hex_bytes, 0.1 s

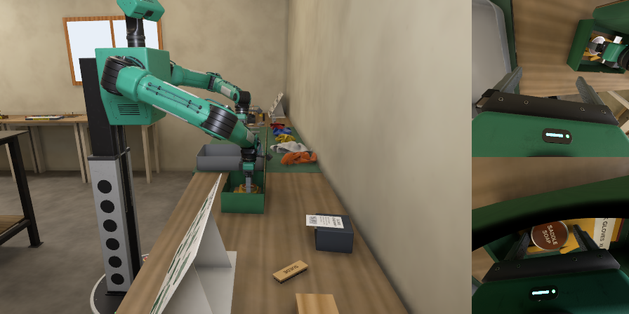R 51 525 1338, 0 100 -1, -12 -1 -99, 89. L 23 358 1576, -3 97 -25, -11 -25 -96, 110. Base. Camera 569, -1 28 96, 100 2 0

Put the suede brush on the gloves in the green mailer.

8008006D9800800800312800800800800800800004800800800
